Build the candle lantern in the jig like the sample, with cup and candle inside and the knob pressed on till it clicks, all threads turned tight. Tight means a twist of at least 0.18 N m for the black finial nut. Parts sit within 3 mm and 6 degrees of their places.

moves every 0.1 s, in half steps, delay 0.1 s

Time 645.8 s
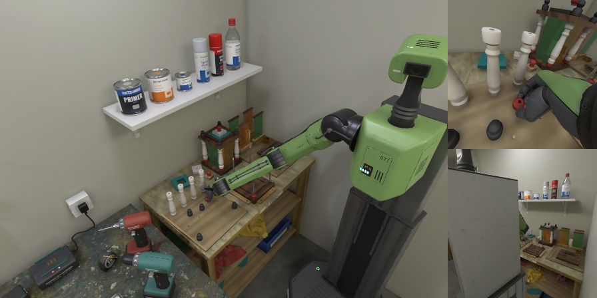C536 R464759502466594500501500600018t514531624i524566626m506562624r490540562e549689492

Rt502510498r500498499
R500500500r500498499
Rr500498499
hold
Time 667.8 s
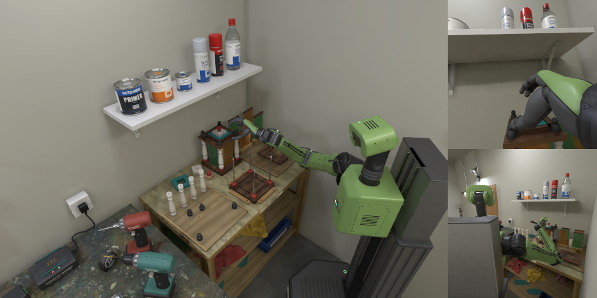C536 R499688555412543518482433572062t515508624i524585626m506585625r490540566e599734546

R531508605495536480500
R539508604493538480500
R547510602493538478500
R553516597491538478500
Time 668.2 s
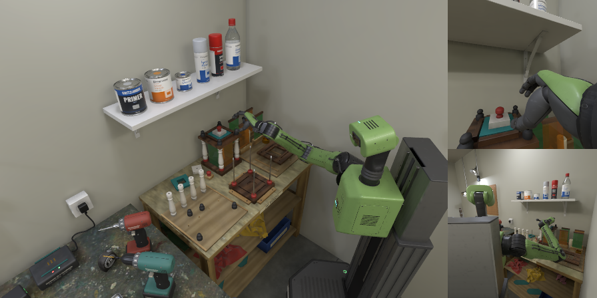C536 R505691577426556537492438578062t515508624i524585626m506585625r490540566e600728550

R557520595489538479500
R563528591487538479500
R566532585485536477500
R570540579481536477500
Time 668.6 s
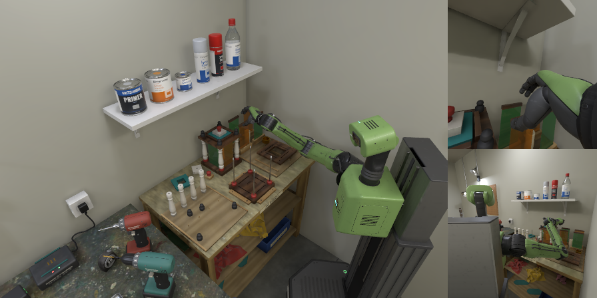C536 R518696598447570549504445583062t515508624i524585626m506585625r490540566e602722553

R574544572479536477500
R577550566479536475500
R577558560477534475500
R573568554473532475500
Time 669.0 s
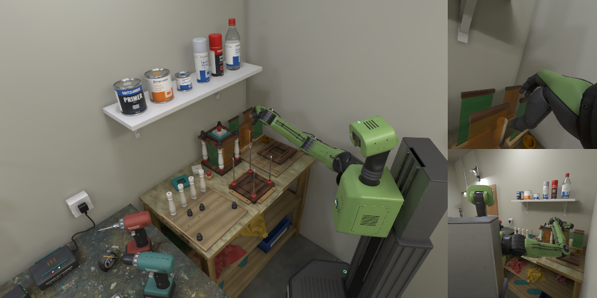C536 R534706613474584548518456588062t515508624i524585626m506585625r490540566e603718555

R564580547471528475500
R552590541471522477500
R544598538473516479500
R532600536475508483500
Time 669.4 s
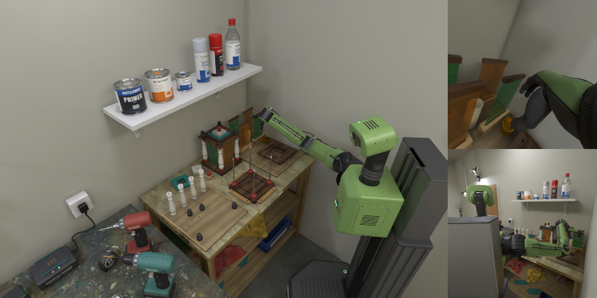C536 R548723623497595532530471591062t515508624i524585626m506585625r490540566e602718555

R522598535479502485500
R511576529486496491500
R505552524494494496500
R501524514498496498500
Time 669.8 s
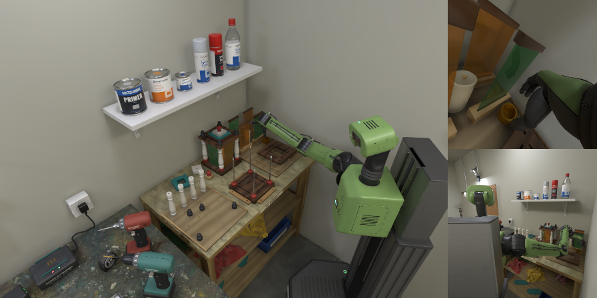C536 R554742630508598516530482594062t515508624i524585626m506585625r490540566e598720553

R500508504
hold
hold
hold
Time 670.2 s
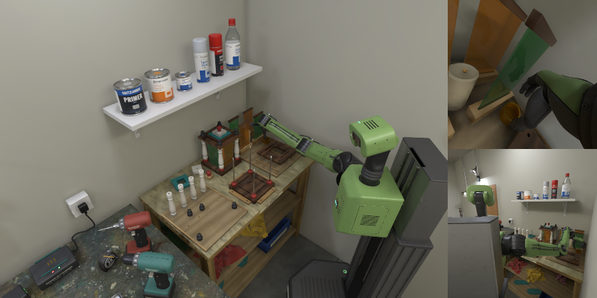C536 R554746632509598515528483595062t515508624i524585626m506585625r490540566e598720553

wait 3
R500498500
hold
hold
R500502498502506506500
R500504498505514512500
R502508498505520516500
R502510500507524518500
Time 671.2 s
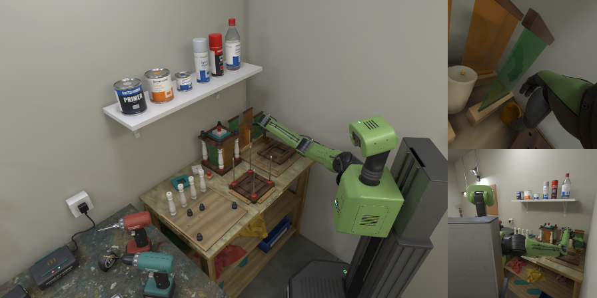C536 R554746632506598517533482593062t515508624i524585626m506585625r490540566e598721553

R502514500507524520500
R504514498507526520500
R504516498507526520500
R504518498509524518500
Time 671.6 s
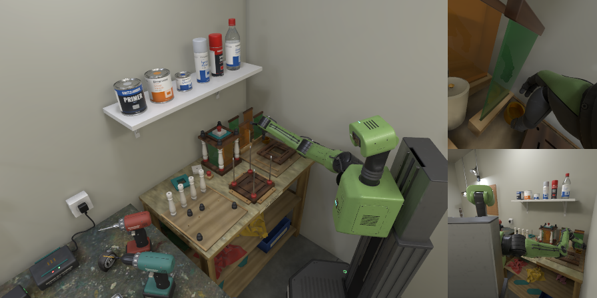C536 R554749632495598522551484584062t515508624i524585626m506585625r490540566e599722552

R504524500507520514500
R504530500505516512500
R502530500
R500526498
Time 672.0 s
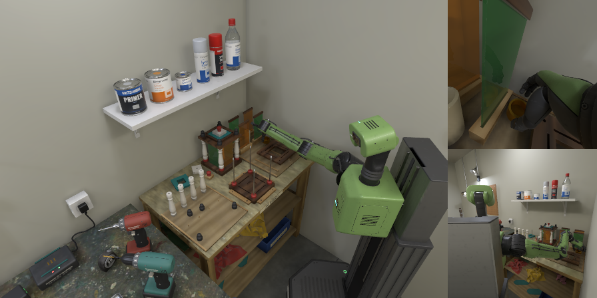C536 R554754632488595528566487574062t515508624i524585626m506585625r490540566e600725551

R500514498
R500504500
hold
hold
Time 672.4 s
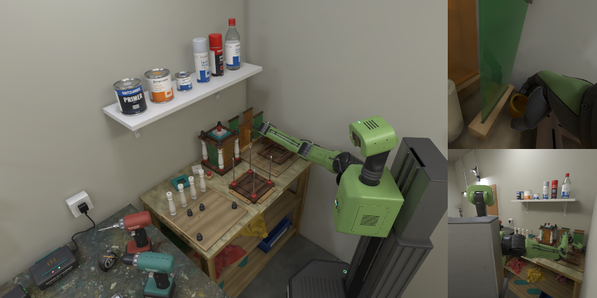C536 R554757632488595528566487574062t515508624i524585626m506585625r490540566e600726551

Rt500506500i500497500m500496500
Rt500507500i500496500m500495500
Ri500496500m500495500
Rt500505500i500495500m500495500
Rt500504500i500495500m500495500
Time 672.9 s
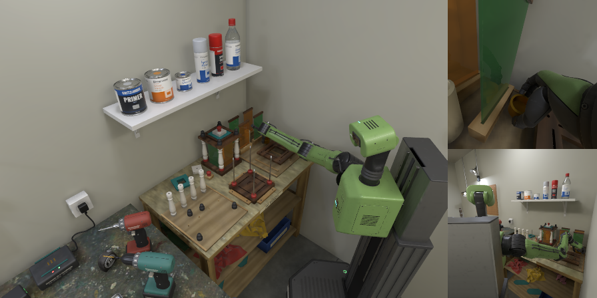C536 R554757632488595528566487574051t515514624i524581626m506580626r490540566e600725551

Ri500494500m500495500
Rt500499500i500494500m500499500
Rt500505499i499497499m500497499
Rt501513498i499495499m500495498r500500497
Rt501520497i499494499m500492498
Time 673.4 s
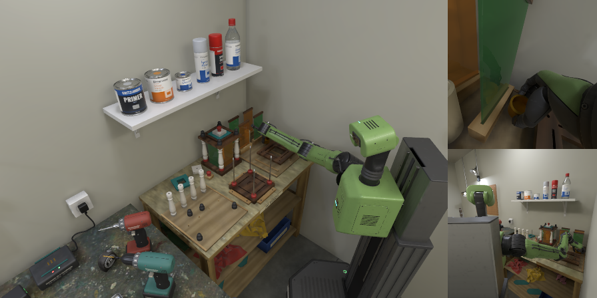C536 R554757632488595528566487574047t515514624i524576626m506576626r490540566e600725551

Rt501518497i499493499r500500497
Rt501518497i499491499m500491498r500500497
hold
Rr500500497
Rr500501497
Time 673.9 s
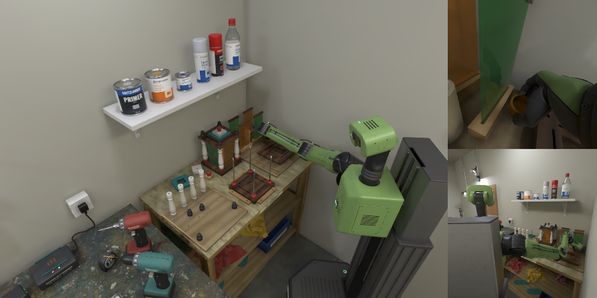C536 R554757632488595528566487574044t515517624i524576626m506576625r490541561e600725551

Rr500497499
Rr500497499
hold
hold
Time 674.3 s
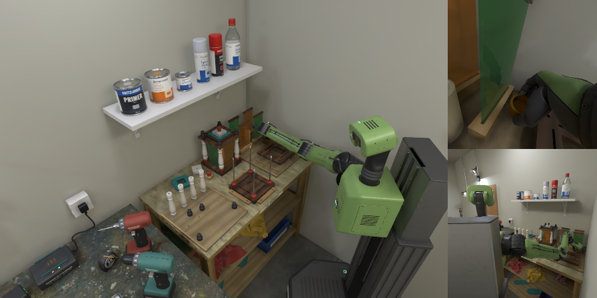C536 R554757632488595528566487574044t515517624i524576626m506576625r490538559e600725551

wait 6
R500488500
R500476500
R500462500
R500454498
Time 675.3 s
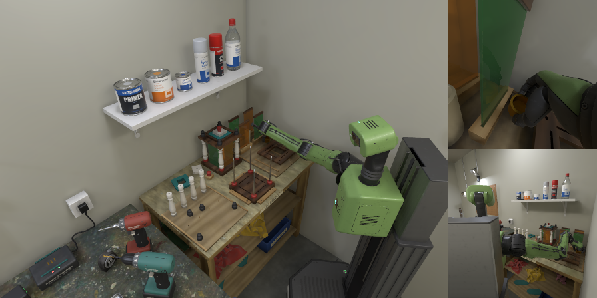C536 R554754632488595528566487574044t515517624i524576626m506576625r490538559e600725551

R500456498
R500464498
R500480500
R500492500
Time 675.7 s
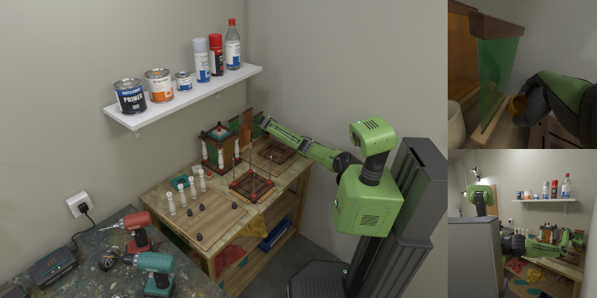C536 R554746632488595528566487574044t515517624i524576626m506576625r490538558e599722552

hold
hold
R489486487500494498500
R477472471500488496500
R460456452500480496500
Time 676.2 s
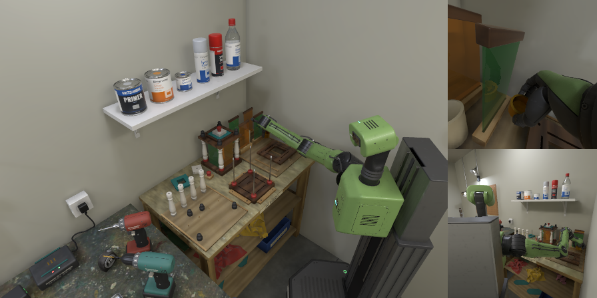C536 R553744630488595527563486576044t515517624i524576626m506576625r490538558e599721553

R449442438500474496500
R442434431502470496500
R442430427504468498500
R444430425508466500500
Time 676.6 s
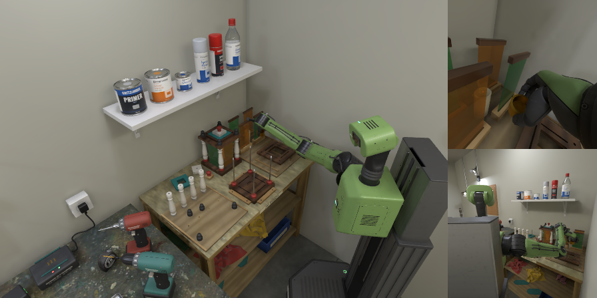C536 R542732617486595526547484587044t515517624i524576626m506576625r490538558e597722552

R446430423510466502500
R450434418510466503500
R452436414510464503500
R456440412512464503500
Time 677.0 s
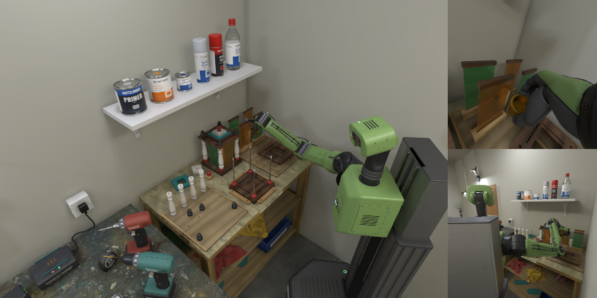C536 R530716599476593529522476595044t515517624i524576626m506576625r490538558e593724550

R457444408512464505500
R457454402512462505500
R455466398510462505500
R455476396508462506500
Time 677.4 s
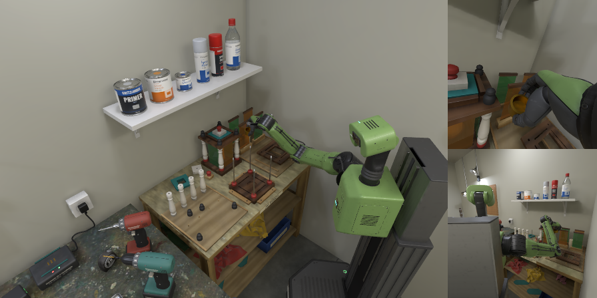C536 R522707581467590530500468595044t515517624i524576626m506576625r490538558e589726547

R455484394508462508500
R455486394506462510500
R455488394507462512500
R457488392505464512500
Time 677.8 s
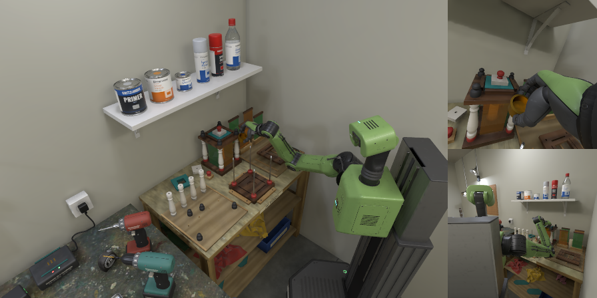C536 R512704559454586524476462589044t515517624i524576626m506576625r490538558e581732539

R459488392503464514500
R457488392501464516500
R457488394499466516500
R457490394497466516500
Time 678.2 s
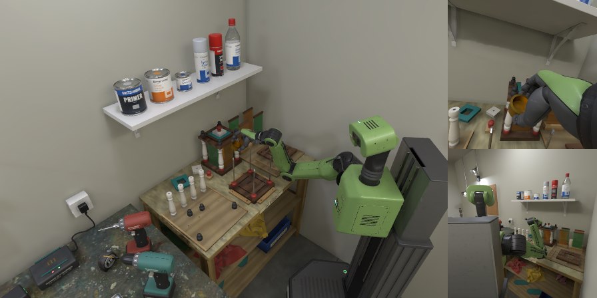C536 R501701534439579510456456579044t515517624i524576626m506576625r490538558e570741524

R459490394495468516500
R461492396493470514500
R463490402493472512500
R472490419495478510500
